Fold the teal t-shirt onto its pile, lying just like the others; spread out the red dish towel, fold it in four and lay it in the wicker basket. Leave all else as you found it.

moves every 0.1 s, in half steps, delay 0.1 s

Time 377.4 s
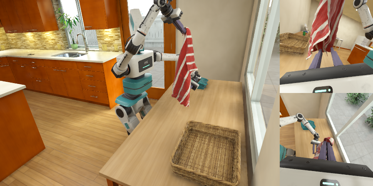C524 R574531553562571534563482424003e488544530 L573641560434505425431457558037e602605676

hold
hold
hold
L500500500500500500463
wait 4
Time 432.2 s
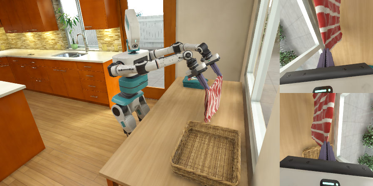C524 R606621512549584476567447448002e500581533 L652621573554583484433553552003e584575651

hold
hold
hold
hold
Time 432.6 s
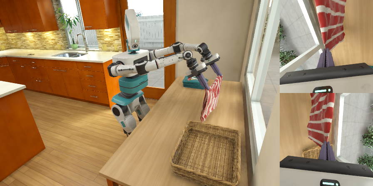C524 R606621512549584476567447448002e500581533 L653621573554583484433553551003e584575651

hold
hold
hold
hold
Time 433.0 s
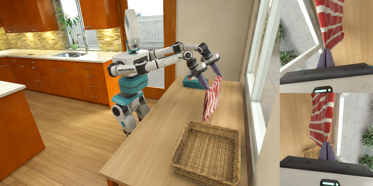C524 R606621512549584476567447448002e500581533 L653621573554583484433553551003e584575651

hold
hold
hold
hold
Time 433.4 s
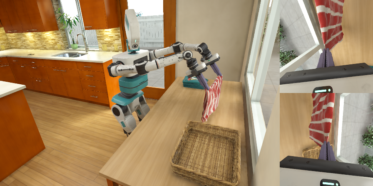C524 R606621512549584476567447448002e500581533 L653621573554583484433553551003e584575651

hold
hold
hold
hold
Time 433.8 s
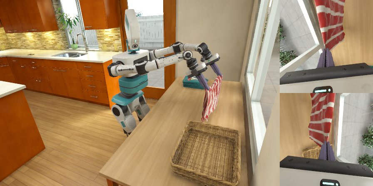C524 R606621512549584476567447448002e500581533 L653621573554583484433553551003e584575651

hold
hold
hold
hold
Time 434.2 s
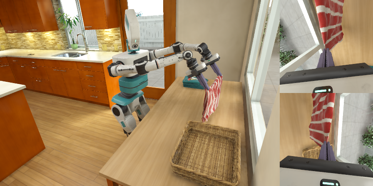C524 R606621512549584476567447448002e500581533 L653621573554583484433553551003e584575651

hold
hold
hold
hold
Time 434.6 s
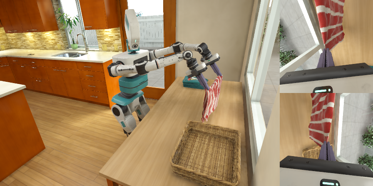C524 R606621512549584476567447448002e500581533 L653621573554583484433553551003e584575651

R492504504 L494506505
R485512512 L485512512
R473520518e471504468 L474518521
R463526526e463502463 L465522527502500501500
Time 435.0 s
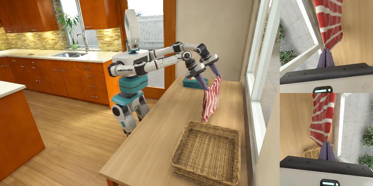C524 R604622514549584476567446448002e498582531 L650623575554583484433554551003e585575654

R453532533501498503500 L458530534e512494549
R448536537 L450534538
R446536541502500504500 L448536542503500502500
R446534541 L448534542
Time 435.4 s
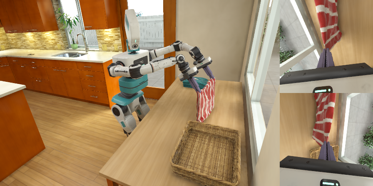C524 R594629521548584476567447449002e490583522 L640629582554583485433553552003e588574665

R446536541 L446534541
R449538540 L447536539501500503500
R450538538503500502500 L450540538
R453542538e474506485 L453544538502500504500
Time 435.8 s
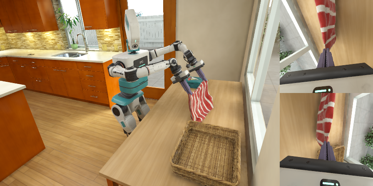C524 R582637530548585476567448448002e482586516 L629637591553583485433552552003e589575675

R454546536e477508487 L454546536
R455546535501500503500e485520490 L455548535
R456550533e487524491 L456550533
R458552534e484518492 L456552533502500501500
